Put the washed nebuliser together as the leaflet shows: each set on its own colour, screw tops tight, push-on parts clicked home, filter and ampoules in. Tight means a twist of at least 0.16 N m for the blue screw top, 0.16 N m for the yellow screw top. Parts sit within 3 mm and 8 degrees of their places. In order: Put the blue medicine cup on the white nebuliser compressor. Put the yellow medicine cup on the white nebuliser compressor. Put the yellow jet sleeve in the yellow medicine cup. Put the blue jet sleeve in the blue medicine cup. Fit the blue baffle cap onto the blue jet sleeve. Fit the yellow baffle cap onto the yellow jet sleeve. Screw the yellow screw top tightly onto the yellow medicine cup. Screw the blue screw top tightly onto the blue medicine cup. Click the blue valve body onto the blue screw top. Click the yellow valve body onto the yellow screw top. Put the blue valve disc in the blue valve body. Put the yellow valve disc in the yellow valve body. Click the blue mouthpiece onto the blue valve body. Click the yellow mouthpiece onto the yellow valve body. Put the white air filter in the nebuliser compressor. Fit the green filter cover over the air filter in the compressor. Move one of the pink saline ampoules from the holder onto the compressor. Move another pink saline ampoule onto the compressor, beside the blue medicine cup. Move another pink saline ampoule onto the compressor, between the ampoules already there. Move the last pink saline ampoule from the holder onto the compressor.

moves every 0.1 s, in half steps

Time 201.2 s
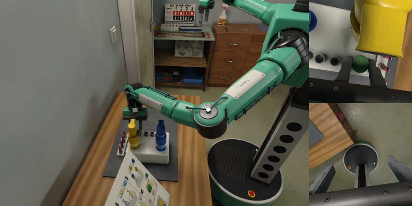C539 R567580534499600500549500587110e626553600 L470673401497594466400499507033e542611360

L504504499
L504498499
L504496499
hold
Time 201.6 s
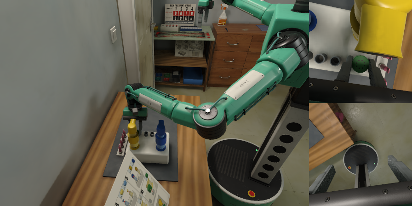C539 R566580533500600500549500587110e626553600 L470673401497594466400499507033e542611359

hold
L504496499500500498514
L504496499500500498509
hold
hold
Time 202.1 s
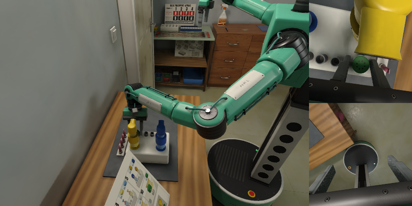C539 R567580533500600500549500587110e626553600 L471672401498594466400500507042e542611359

L502482502
L502458502
L499442508504510501500
L495440523508526501500e493474495
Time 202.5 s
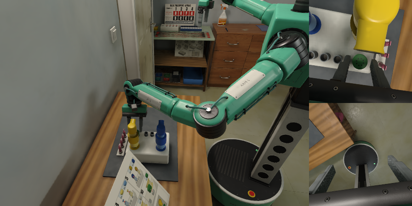C539 R566580533500600500549500587110e626553600 L470667402497594466400500508042e542608358

L493454533514540496500
L488478542517552493500
R502500502 L484498543519560493491
L482508539519560491500
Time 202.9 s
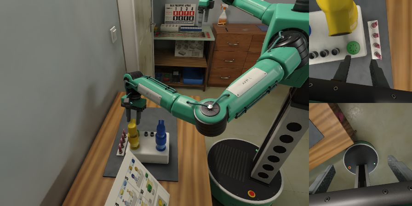C539 R567580533500600500549500587110e626553600 L467660410491598481411501545033e541606358

L481514535517562489495
L478518530516562487500
L477520522514562486492
L476522516514562484500
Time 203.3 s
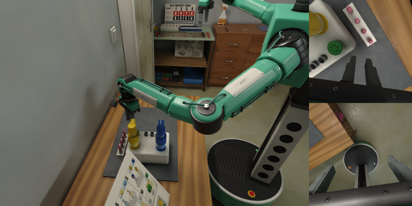C539 R567580533500600500549500587110e626553600 L463664416494600494436501577020e539607362

L475524510512560484500
L472526504507562483500
L471524498505560483500
L470524492503556483500
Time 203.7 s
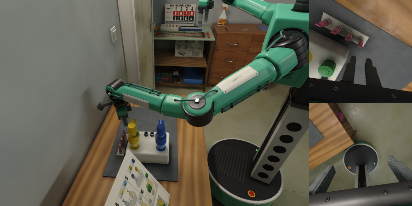C539 R567580533500600500549500587110e626553600 L455671417509600502481500598020e534609374

L474520490500546486500
L483512493498534490500
L491504493499520496500
L499500496
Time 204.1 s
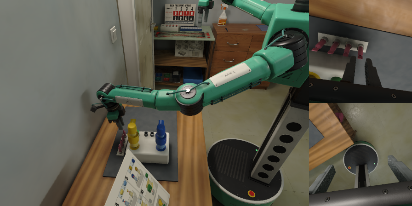C539 R566580534500600500549500587110e626553600 L451674415518598499507499600020e529608386

hold
hold
hold
L503490520498500500500
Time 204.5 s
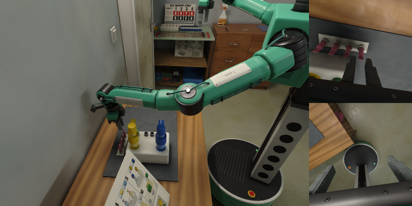C539 R567580533500600500549500587110e626553600 L451674415517598499507500600020e529608386

L506486538
L506494542
L507504533
L505506521
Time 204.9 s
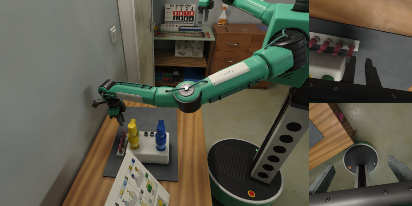C539 R567580534500600500549500587110e626553600 L451674423517598498508500600020e528608390

hold
hold
hold
hold
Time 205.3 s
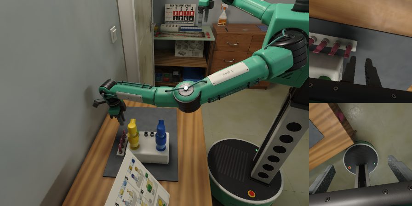C539 R567580533500600500549500587110e626553600 L451674423517598498508500600020e528608390

hold
L503488493501478506500e501494482
L502482484500456510500
L500484476498442514500
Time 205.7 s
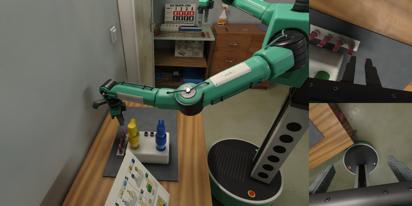C539 R566580534500600500549500587110e626553600 L451673422514599500492501600020e529608385

L499492478498440514500
L500498476496438515500
L500500476494438513500
L500500476492438513500
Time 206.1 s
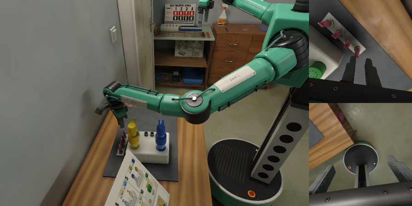C539 R567580533500600500549500587110e626553600 L450673416501600500444501583020e533609376

L500500474490438514500
L500502472490438512500e504500489
L502502471487440510500e500498498
L504502475487444508500e495502507
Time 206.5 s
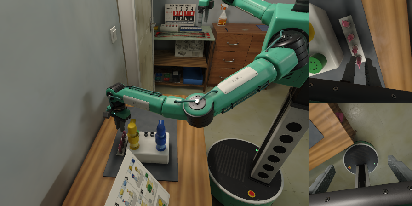C539 R567580533500600500549500587110e626553600 L450673411495600492416500554020e535610372

L505502477489448506500
L503500483490460504500
L502500490494474503500
L503498495496486501500
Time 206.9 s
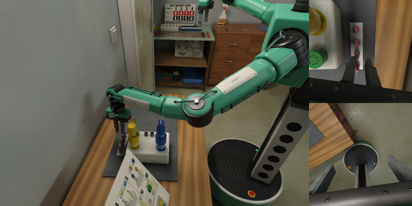C539 R567580533500600500549500587110e626553600 L450674406496599484403500525020e535610372

hold
hold
hold
L510516500500502502500
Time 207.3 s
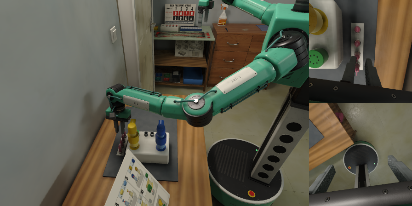C539 R567580533500600500549500587110e626553600 L450674406496598483403501524020e534610373

L518536499
L514542500500502500500
L506534501
L504524501
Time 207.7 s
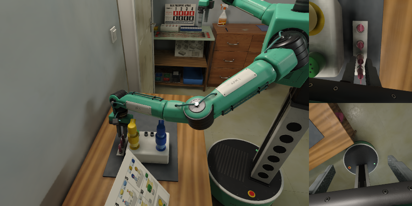C539 R567580533500600500549500587110e626553600 L452683406496598483403500525020e536614373

L502516500
L502508500
L504504501500500502490
hold
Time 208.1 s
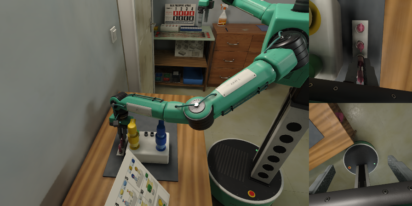C539 R567580533500600500549500587110e626553600 L452685406495598483403499525012e536615373

hold
hold
L502494500
L502474500
L504448501500502500500
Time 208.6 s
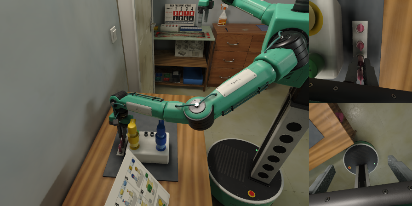C539 R566580533500600500549500587110e626553600 L452682406495598483403500526012e536614373

L509416505500508500500e495466481
L515396508500516500500
L528394514500534500500
L544412522500552500500
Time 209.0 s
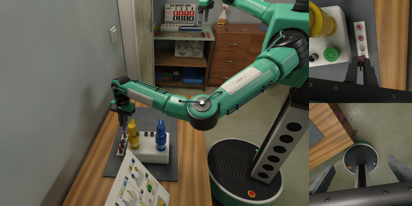C539 R567580533500600500549500587110e626553600 L456662409492598484410499543012e537607365

L550436521500562500500
L551460514500566498500
L550478508500566498500
L547490503500566500500
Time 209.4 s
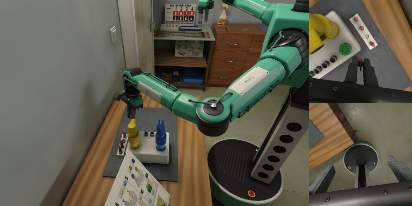C539 R567580533500600500549500587110e626553600 L465655411486598489435500576012e542602355

L548498495500566500500e525478456
L547502489500564500500e527474455
L546506483502564500500
L545512477502564498500
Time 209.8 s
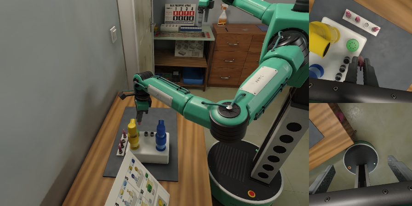C539 R567580533500600500549500587110e626553600 L475656409482598496479500598012e549597344

L540514472500560500500
L536514470500554500500
L527512476500542500500
L518508483500528500500
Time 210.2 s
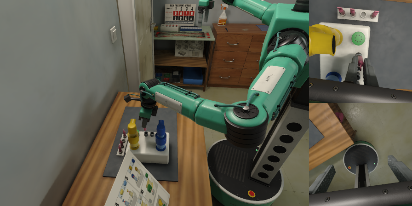C539 R567580533500600500549500587110e626553600 L482659403482598504518500598012e556591336

L511504492
hold
L502498500500500500500
L502498500
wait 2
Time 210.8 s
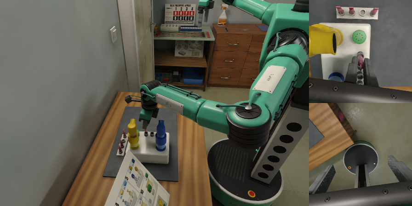C539 R567580533500600500549500587110e626553600 L483660402483598505524500597012e557591334

L504506501
L505514503500502500500
L505518503
L504516501
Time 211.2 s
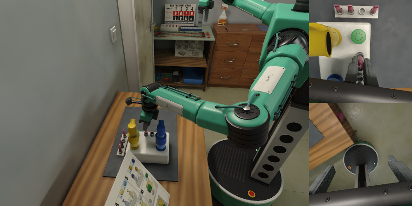C539 R567580533500600500549500587110e626553600 L483664402483598505525500597012e557591335

L502516502
L502518502
L504518499
L504512499
